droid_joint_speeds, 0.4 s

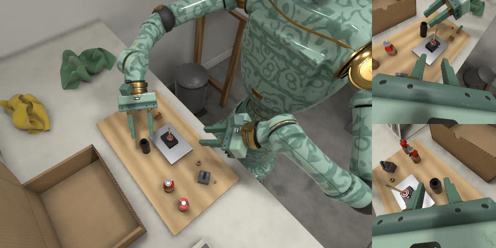R joints 79 30 -65 82 -109 59 -39, 643 -38 93, 34 71 -62, 90 -43 0, 42. L joints 55 46 -40 129 -139 75 -10, 502 95 136, 49 -66 -57, -80 -60 0, 34. Torso joints 260. Base. Camera 729 306 697, -31 -42 -85, -83 56 2

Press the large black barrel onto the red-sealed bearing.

[-0.04, -0.11, -0.02, -0.14, 0.00, -0.07, -0.05, 0.62, 0.00, 0.00, 0.00, 0.00, 0.00, 0.00, 0.00, 0.69, 0.000, 0.000, 0.000, 0.000]
